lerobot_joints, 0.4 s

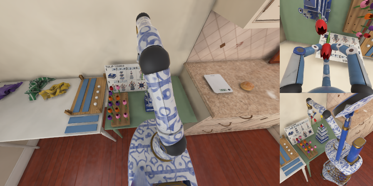R joints -28 34 -32 66 15 84 -72, 584 78 428, 1 -4 -100, 31 95 -4, 28, tips 0 -23 146, 20 11 146, -19 11 146. Torso joints 593. Base. Camera 12 146 866, 57 -4 -82, -7 -100 0
{"j1.pos": -28.1, "j2.pos": 33.6, "j3.pos": -31.7, "j4.pos": 66.4, "j5.pos": 14.7, "j6.pos": 83.9, "j7.pos": -72.3, "grip.pos": 20, "thumb_x.pos": 0.0, "thumb_y.pos": -22.5, "thumb_z.pos": 146.1, "index_x.pos": 19.6, "index_y.pos": 11.3, "index_z.pos": 146.0, "middle_x.pos": -18.6, "middle_y.pos": 10.8, "middle_z.pos": 146.0, "t1.pos": 592.6, "forward.pos": 0.0, "left.pos": 0.0, "turn_left.pos": 0.0}

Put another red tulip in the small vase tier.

{"j1.pos": -18.0, "j2.pos": 32.6, "j3.pos": -33.3, "j4.pos": 62.3, "j5.pos": 15.9, "j6.pos": 92.2, "j7.pos": -75.4, "grip.pos": 10, "thumb_x.pos": 0.0, "thumb_y.pos": -14.6, "thumb_z.pos": 143.1, "index_x.pos": 9.8, "index_y.pos": 4.4, "index_z.pos": 141.2, "middle_x.pos": -11.2, "middle_y.pos": 6.6, "middle_z.pos": 142.0, "t1.pos": 592.8, "forward.pos": -0.1, "left.pos": 0.0, "turn_left.pos": 0.0}
